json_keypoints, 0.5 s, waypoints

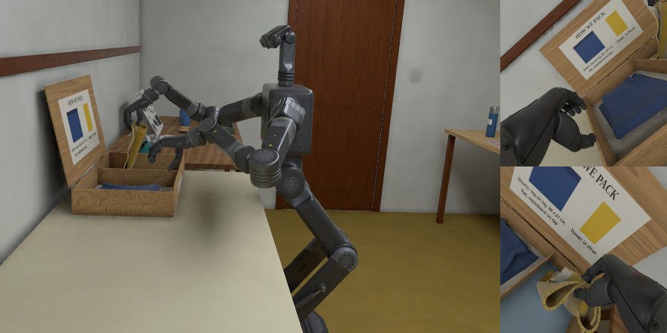R 625 -234 1053, 5 1 -100, 99 15 5, 3, tips 17 33 126, 22 51 126, 8 52 126, -13 48 122, -27 49 109. L 454 217 1012, 41 -7 -91, -89 16 -42, 50, tips 15 -14 125, 21 -79 125, 4 -79 125, -12 -80 121, -27 -82 109. Base. Camera 284 1979 1447, -8 -97 -24, -100 7 5
{"right": {"points": [619.5, -234.3, 1172.9, 613.7, -235.4, 1052.4, 636.8, -231.8, 1053.6], "thumb": [17.2, 33.1, 126.0], "index": [21.6, 51.2, 125.9], "middle": [8.4, 51.8, 125.8], "ring": [-12.5, 47.7, 122.2], "little": [-27.5, 49.1, 109.0]}, "left": {"points": [403.9, 226.0, 1120.5, 422.3, 222.7, 996.9, 484.8, 211.8, 1026.2], "thumb": [14.7, -14.4, 124.6], "index": [21.1, -79.2, 125.1], "middle": [3.8, -79.3, 124.8], "ring": [-12.3, -80.4, 121.4], "little": [-27.0, -82.2, 109.1]}, "base": [0.0, 0.0, 0.000]}

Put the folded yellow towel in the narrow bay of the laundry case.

{"right": {"points": [536.9, -231.5, 1083.9, 516.1, -233.5, 965.3, 535.9, -231.4, 963.5], "thumb": [21.7, 82.2, 98.6], "index": [18.0, 24.9, 112.4], "middle": [4.7, 37.7, 118.2], "ring": [-12.5, 47.6, 121.6], "little": [-27.0, 49.1, 108.7]}, "left": {"points": [403.9, 226.1, 1120.4, 422.4, 222.7, 996.9, 484.7, 211.9, 1026.2], "thumb": [14.7, -14.3, 123.8], "index": [21.1, -79.4, 125.1], "middle": [3.8, -79.5, 124.9], "ring": [-12.3, -80.2, 121.4]}, "base": [-0.1, 0.0, 0.000]}
